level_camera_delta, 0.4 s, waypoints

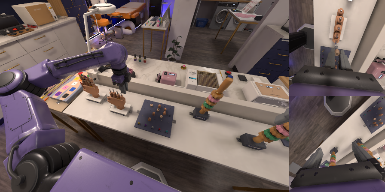R 373 224 75, 0 100 0, -65 0 76, 94. L -112 404 387, 1 100 0, 30 0 95, 17. Base. Camera 618, 0 76 65, 100 0 0

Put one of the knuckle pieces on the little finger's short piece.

R500500500499499500500 L476500500500499501494 B500500501
